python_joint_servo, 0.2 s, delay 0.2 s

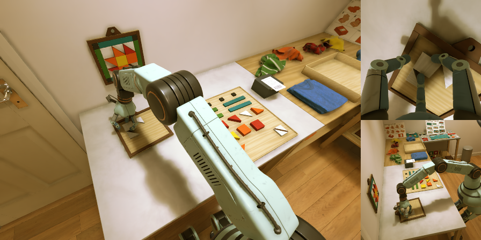R joints -13 52 57 13 61 87, 607 206 35, -4 24 -97, 16 -96 -24, 49, tips 0 -33 146, 28 16 146, -28 16 146. Torso joints 221. Base. Camera 45 177 664, 58 -27 -77, -43 -90 0
arm.servo_j([-0.225, 0.902, 0.999, 0.235, 1.069, 1.518])
arm.gripper.move(0.049)
arm.move_thumb(0.000, -0.033, 0.146)
arm.move_index(0.028, 0.016, 0.146)
arm.move_middle(-0.028, 0.016, 0.146)
torso.move(0.221)
base.move(0.000, 0.000, 0.000)

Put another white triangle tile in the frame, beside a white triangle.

arm.servo_j([-0.259, 0.886, 0.979, 0.121, 1.097, 1.611])
arm.gripper.move(0.051)
arm.move_index(0.030, 0.017, 0.146)
arm.move_middle(-0.029, 0.017, 0.146)
